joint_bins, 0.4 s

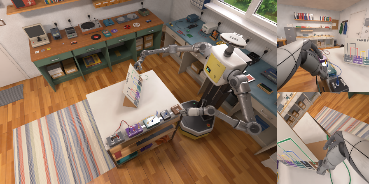R joints 33 55 -19 65 97 -54 48, 740 -464 118, 18 90 -41, 79 -37 -48, 24, tips 15 23 122, 17 79 123, 6 47 80, -11 43 71. L joints 5 64 -23 136 15 -38 88, 561 250 252, 38 -60 -71, -92 -15 -37, 14, tips 16 -29 122, 17 -73 124, 7 -47 80, -11 -44 71. Torso joints 802. Base. Camera 1108 791 1408, -17 -58 -79, -95 30 -2

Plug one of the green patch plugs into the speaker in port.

127 127 127 130 126 130 130 45 129 132 128 129 124 128 128 128 128 128 128 128 128 128 128 128 128 128 128 35 128 128 128 128 128 128 128 128 128 128 128 128 128 128 128 128
